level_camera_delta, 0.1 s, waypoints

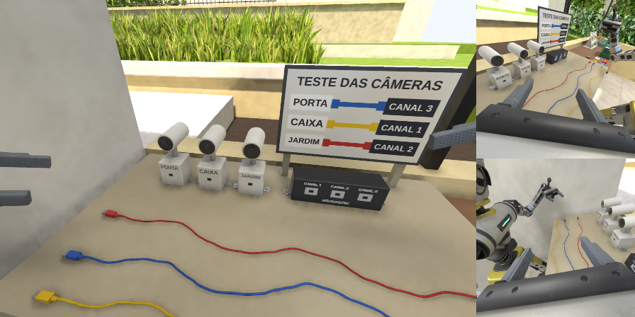R 263 115 193, -95 32 4, 4 -1 100, 94. L -318 185 259, 87 29 39, 39 6 -92, 84. Base. Camera 443, 0 50 86, 100 0 0

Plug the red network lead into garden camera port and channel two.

R520520500499500491495 L500540540500501509493 B500500500
